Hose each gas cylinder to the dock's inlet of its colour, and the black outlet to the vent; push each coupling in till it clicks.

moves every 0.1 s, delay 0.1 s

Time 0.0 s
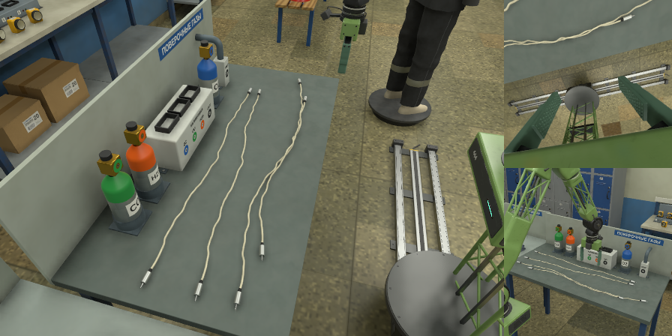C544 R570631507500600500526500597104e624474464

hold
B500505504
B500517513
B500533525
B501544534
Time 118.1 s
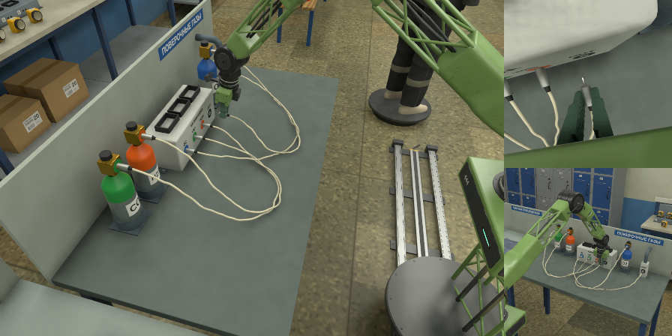C544 R471688511483598505526500597013e555545470

R500503500
hold
hold
hold
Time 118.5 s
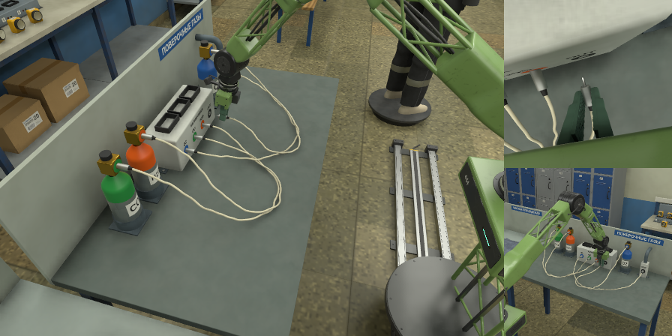C544 R471690511483598505526500597013e555547471

hold
R494500505
R489500510
R487501510
R488500506
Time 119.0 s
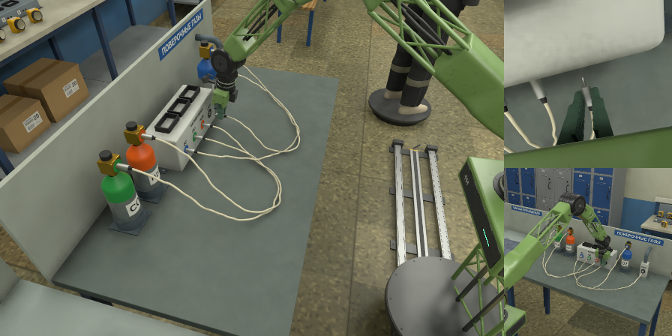C544 R467690514483598504526500597013e553549472

R489500504
R490501503500500501500
R491500502501500502500
R491500503501500502500
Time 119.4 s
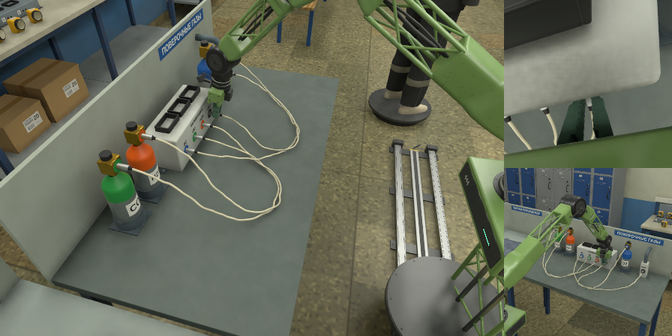C544 R464691515483598504526500597013e552552473

R491500503
R491500503500500502500
R489500503
R488500504501500503500
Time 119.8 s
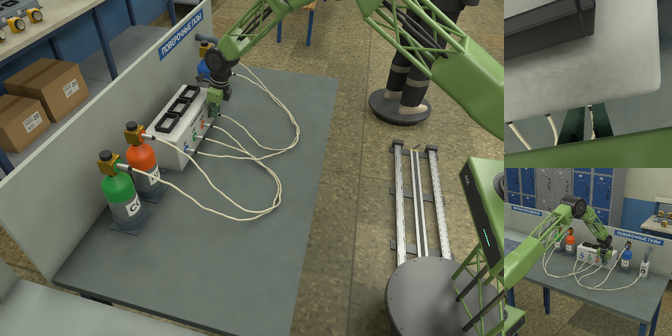C544 R463691515482598504525501597013e551553473

R487500504
R486500504
hold
hold
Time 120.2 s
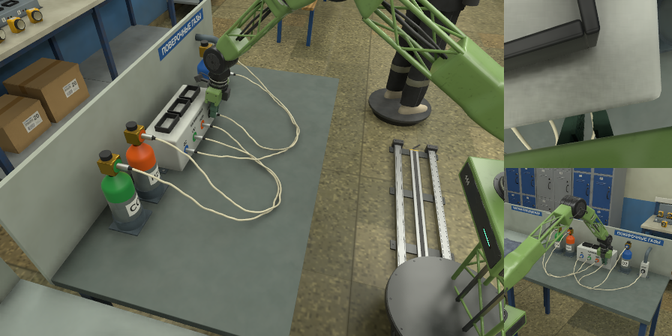C544 R462691515482598504525501597013e551553473

hold
R490500503
R495500502501500502500
R500500501501500500500
R501500500
hold
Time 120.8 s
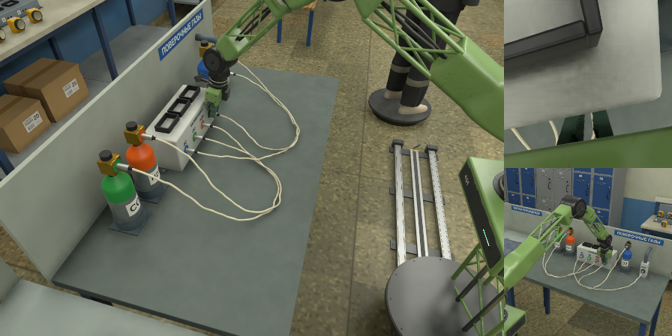C544 R462691515483598505525500597013e551553472

hold
R501500499499500500512
hold
R500500500500500500500
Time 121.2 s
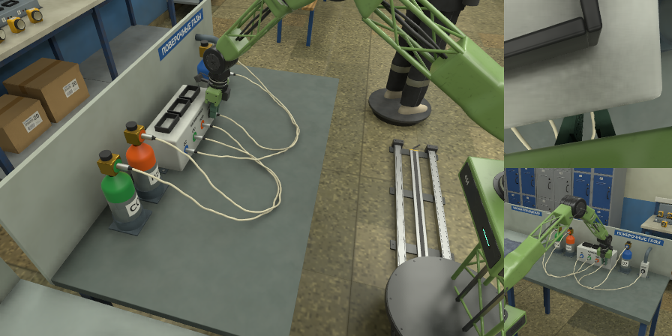C544 R462691515483598504526500597021e551553473

R500500500
hold
hold
hold
R501493500500500500540
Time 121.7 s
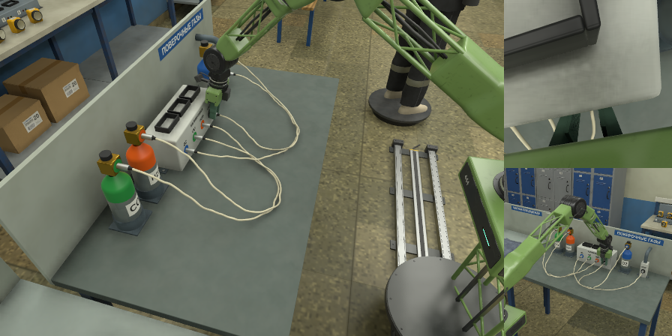C544 R462691515483598504525500597025e551553473

R502485500500500500540
R506473498500500500540
R510466497500500500540
R518461495500500500540
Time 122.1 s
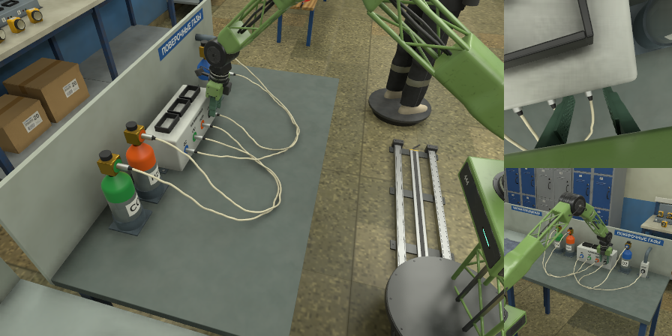C544 R464680515483598505525500597062e555545471

R524462494500500500540
R527466493500500500528
R526471493
R520479494
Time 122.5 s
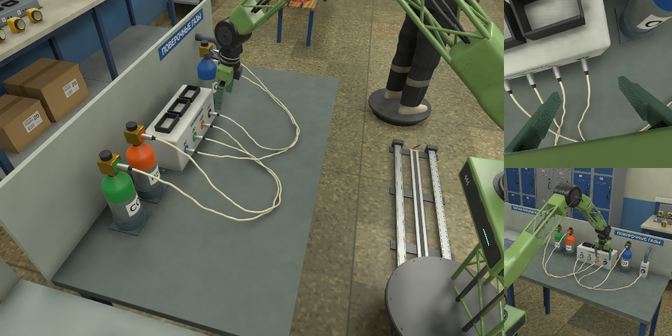C544 R474667512482598505526500597104e564534468

R513486496
R506494499
R502499500
hold
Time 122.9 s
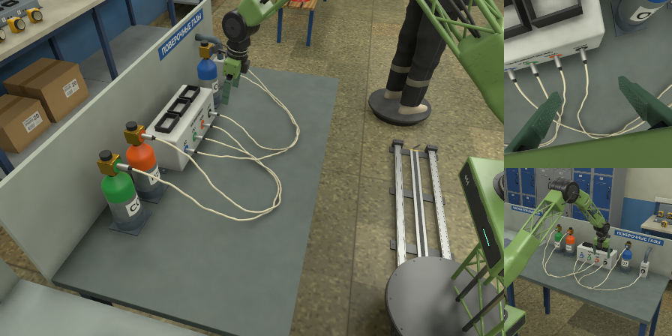C544 R479662511482598505525500597104e569527466

hold
hold
R500500500
hold
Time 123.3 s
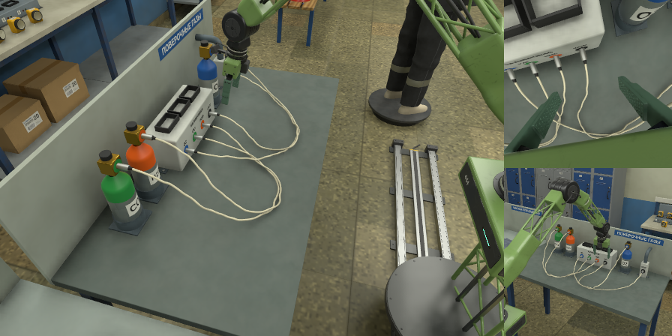C544 R479662511482598505525500597104e569527466

hold
hold
hold
hold
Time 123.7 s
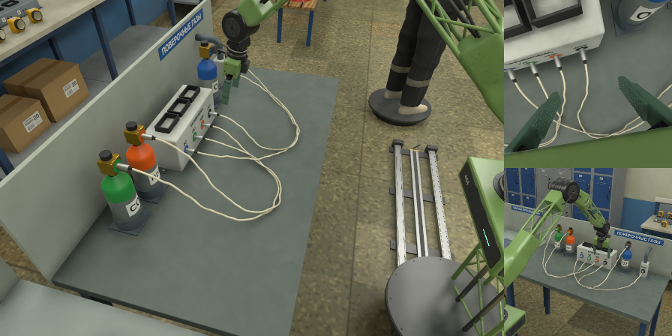C544 R479662511482598505525500597104e569527466

done
